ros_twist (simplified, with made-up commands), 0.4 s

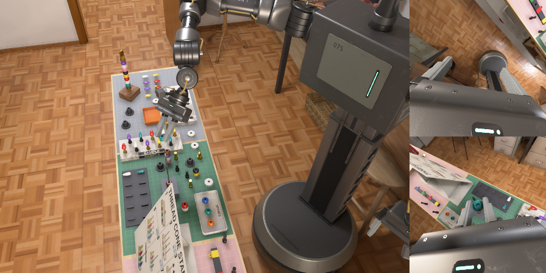R 639 -309 281, 68 19 -71, 27 -96 1, 24. L 485 403 402, 0 0 -100, 0 -100 0, 110. Camera 1032 405 1160, -42 -52 -74, -78 63 0

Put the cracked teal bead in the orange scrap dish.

right_twist: {linear: {x: -0.084, y: -0.188, z: -0.085}, angular: {x: 0.00, y: 0.00, z: -0.03}}
right_gripper: {position: 0.000}
left_twist: {linear: {x: 0.000, y: 0.000, z: 0.000}, angular: {x: 0.00, y: 0.00, z: 0.00}}
left_gripper: {position: 0.110}
